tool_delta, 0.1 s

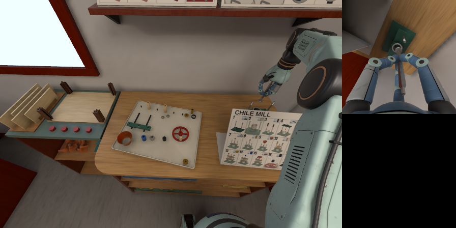R 477 461 514, 0 100 0, 4 0 100, 3, tips 0 -8 145, 9 5 146, -9 5 146. Base. Camera 701, 0 77 63, 100 0 0

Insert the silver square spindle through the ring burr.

R473508532499499499497t500509495i482494489m518494489 B500500500
